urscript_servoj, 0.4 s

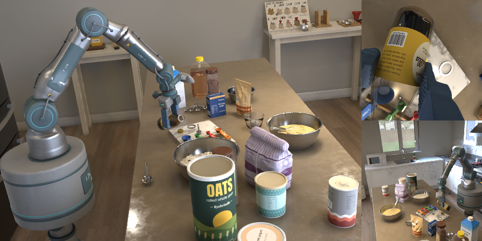R joints -20 34 106 27 32 37, 553 256 100, 9 29 -95, 62 73 28, 61. Torso joints 272. Base. Camera 593 -1586 853, -1 92 -39, 99 -3 -10
servoj([-0.3524, 0.5882, 1.8561, 0.4747, 0.5510, 0.6451])
rq_move(83)
set_torso([0.272])
set_base([0.000, 0.000, 0.0000])

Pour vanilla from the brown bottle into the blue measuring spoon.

servoj([-0.2965, 0.6565, 1.8208, 0.6632, 0.6452, 0.4643])
rq_move(113)
